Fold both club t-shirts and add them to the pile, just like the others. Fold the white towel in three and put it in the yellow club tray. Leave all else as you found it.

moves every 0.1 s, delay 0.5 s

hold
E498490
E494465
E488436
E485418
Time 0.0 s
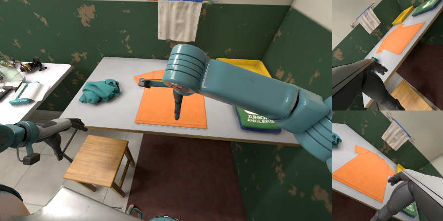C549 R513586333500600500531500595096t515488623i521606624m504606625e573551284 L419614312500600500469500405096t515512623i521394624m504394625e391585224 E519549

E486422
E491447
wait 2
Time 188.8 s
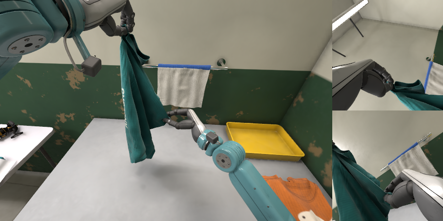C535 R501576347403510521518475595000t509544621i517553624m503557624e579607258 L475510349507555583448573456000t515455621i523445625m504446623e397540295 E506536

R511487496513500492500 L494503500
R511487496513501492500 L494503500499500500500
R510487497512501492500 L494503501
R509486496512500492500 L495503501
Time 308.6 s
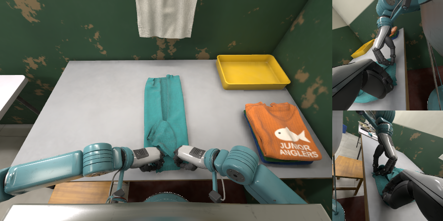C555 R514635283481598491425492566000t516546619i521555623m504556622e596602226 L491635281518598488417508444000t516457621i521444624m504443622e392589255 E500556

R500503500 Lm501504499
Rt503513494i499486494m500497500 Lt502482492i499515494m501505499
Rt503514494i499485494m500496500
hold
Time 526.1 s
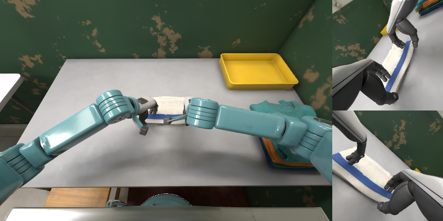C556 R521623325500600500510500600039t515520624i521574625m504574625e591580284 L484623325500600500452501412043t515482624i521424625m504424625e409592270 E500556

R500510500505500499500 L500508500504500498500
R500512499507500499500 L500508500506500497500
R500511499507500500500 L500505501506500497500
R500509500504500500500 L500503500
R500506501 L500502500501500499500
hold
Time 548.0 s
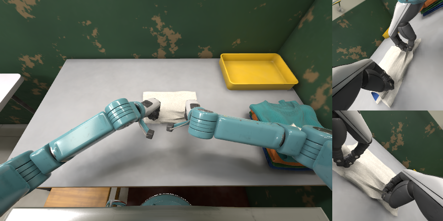C555 R523629328500599511510489599000t517544621i521557625m505554623e593584280 L488628329505599509453511412000t515457625i522448626m504446625e412596267 E500556

Rt500519491 Li496517491
Ri496482492
Rm500495498
Lm500509495
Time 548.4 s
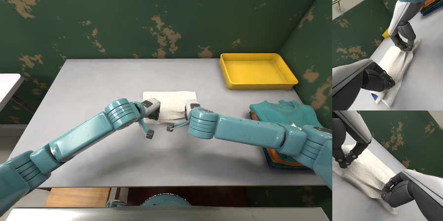C555 R524629328500599510510490599000t518544622i523557625m504553623e593584280 L488628329505599509453510412000t514451623i523453625m505451625e412596267 E500556

hold
hold
hold
hold
hold
hold
R500503500
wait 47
Rt500520491
hold
hold
hold
R500503500m500495498
Ri496481492
R500502500 L499501501
R500499501 L499499501
R500497501 L499497501
R500495501 L500495501
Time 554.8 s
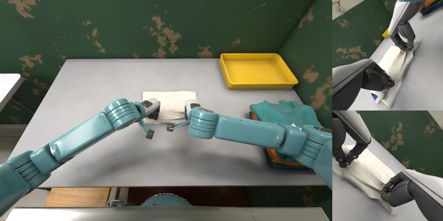C555 R524629328500599510510490599000t519544622i524556626m504551623e593584280 L488628329505599509453510412000t513451623i522453624m504451625e412596267 E500556

R500494501 L500493501
R500494501t500521490m500496498 L501493501
R500494501 L500494501
R500494501 L500495501
R500494501i496480491 L500495501
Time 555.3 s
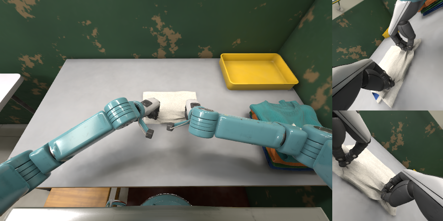C556 R524628328500600510509490599000t518544622i523556626m504550623e593583280 L488628329504600509453510412000t513451623i522453624m504451625e412595267 E500556

R500495501 L501494501
R500496501 L500495501
Ri493483492
Ri492485493m501496498
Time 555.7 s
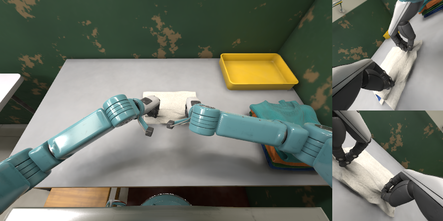C555 R524625328500600510509490599000t518544622i523556626m504550623e593583281 L488625329504600509453510412000t513451623i522453624m504451625e412595268 E500556

hold
Ri496482492 Lt502502500i499499500m500501500
hold
Lt502501499m500501500
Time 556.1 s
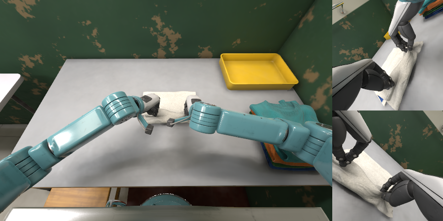C555 R524623329500600510509490599000t517545622i527553625m504550623e593582282 L488623329504600509453510412000t513451623i522453624m504451625e412594269 E500556

Rt502521490 Lt502498498i500503499m500501499
Lt502499498i500502499
Lt501503500i501499500m499499500
Lt501502500
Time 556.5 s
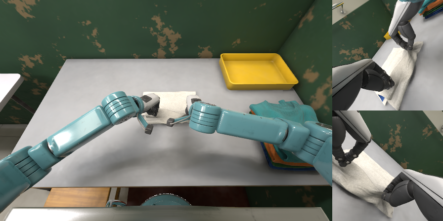C555 R524623329500600510509490599000t516544622i517556626m504551623e593582282 L488623330504600509453510412000t513452623i522452625m504450625e412594269 E500556

Lt500502500i501499501m499499501
Li501499501
hold
hold
hold
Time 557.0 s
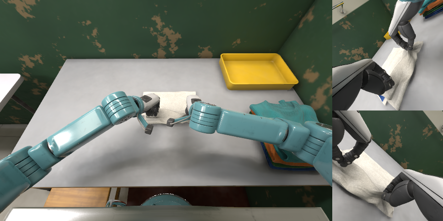C555 R524623329500600510509490599000t516544623i517556626m504551624e593582282 L488623329504600509453510412000t513453622i522451625m503450625e412594269 E500556

Rt502520491 L501500500t500502500i501498500m499499500
R500499501t501511495i502486494m500499499 L501499500t500504500i500496501m500498500
R500498501t499497500i503498498m500506501 L501498500t500512501i501490502m500492501
Rt499493502i502500500m500506502 Lt500509502i501492502m500495501
R500499500t498486502i502506499m500513502 L501499500t501511501i501487502m500491500
R500499500t498489502i502504500m500508502 L501499500t501504501i500491501m501497499
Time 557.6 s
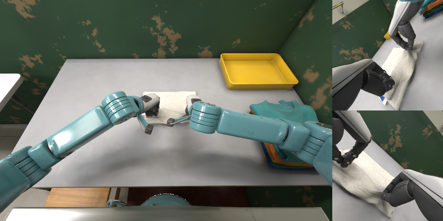C555 R524623329500600510509490599000t516544623i517556626m504551624e593582282 L488623329504600509453510412000t513454622i523451625m502449626e412594269 E500556

R500498500t499490501i501508500m500508500 L501498500t501507501i500490500m501493500
Rt500498500i500502500m500501500 L501498500t501501501i499493500m501499500
R500499500t500495500i500506500m500505500 L501499500t501506501i499493499m501494500
R500499500t500499500i500501500m500501500 L501499500t501500500i499498498m501500499
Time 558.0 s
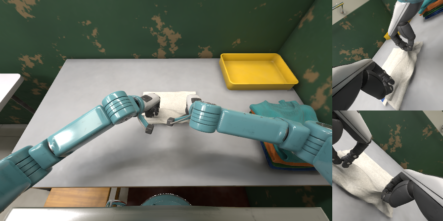C555 R524623329501600510509490599000t517541623i520557625m504555624e593582282 L488622329504600509453510412002t512463622i523447626m502443627e412594269 E500556

R500498500t500494500i500507500m500506500 L501499500t501506500i499494498m500494499
Rt500498500i500502500m500501500 L501499500t501500501i499499499m500500499
R500499500t500493500i500507500m500507500 L501499499t501506501i499493500m500494500
R500499500500501499500t500499500i500501500m500501500 L501498499t501502500i500497500m500498500
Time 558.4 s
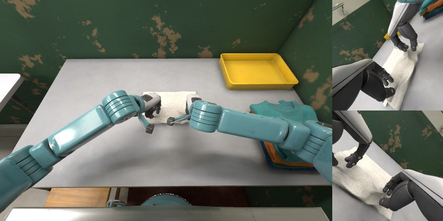C555 R524622329500600510509490599019t515530625i521563625m504564625e593582282 L489622329504600509453510412016t513469624i523439627m503437626e413594270 E500556

Rt500494500i500506500m500506500 L501498500t500508500i500492500m500492500
R500499500500500500500t500499500i500501500m500501500 Lt500501500i500499500m500499500
R500499501t500493500i500507500m500507500 L501499500t500506500i500495500m500495500
R500498501t500498500i500501500m500501500 Lt500502500i500499500m500499500
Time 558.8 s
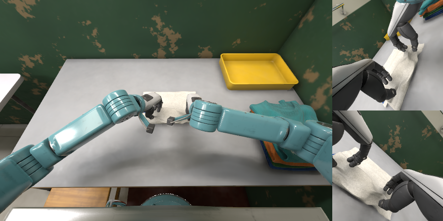C555 R524621329500600510509490599028t515526625i521568625m504568626e593581282 L489621329504600509453510412024t514473624i522434625m504434625e413594270 E500556

Rt501493500i500506500m500506500 L501499500t500507500i500493500m500493500
R500499500t501491500i500509500m500509500 L501499500t500511500i500489500m500489500
L501499500i500490500
Ri500505500
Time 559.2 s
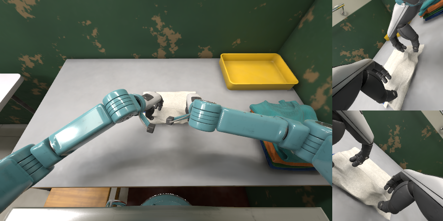C555 R524621329501600510510490599036t515521625i521573625m504573626e592581283 L490620329504600509453510412034t515478625i521428625m504429625e414594270 E500556

hold
Rt500499500
Rm500499500
R500503499 L500503499
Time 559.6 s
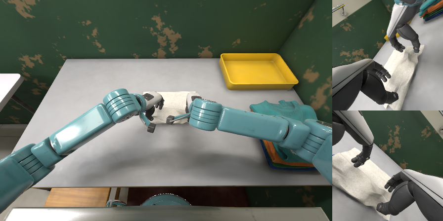C555 R524620329501600510510490599049t515515625i521579625m504579626e592581283 L490620329504600509453510412047t515484625i521422626m504422625e414594271 E500556

R500506498t500501500 L500506498500501500500
R501507497t500505500i500497500m500499500 L500508497
R501507497t500502500i500498500m500499500 L500508497
R500507498t500502500i500498500m500498500 L501507498
R500507498t500505500i500496500m500496500 L501507498500500499500
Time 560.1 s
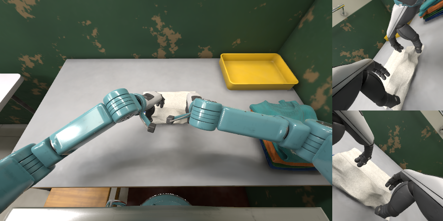C555 R524620329501599510510490599059t515510625i521584625m504584626e592581283 L490620329504600509453510412059t515490625i521416625m504416625e414594271 E500556

R500507498t499500500i500499500m500499500 L501508498
R500506498t500499500 L500507498
R500504499i500502500 L500504499
hold
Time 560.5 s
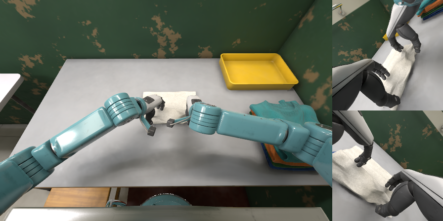C555 R524624328501600510510490599055t515512625i521582625m504582626e593583281 L490623328504600509452510413059t515490625i521416625m504416625e414595269 E500556

hold
hold
R500501500 L500501500
R500502500 L500502500
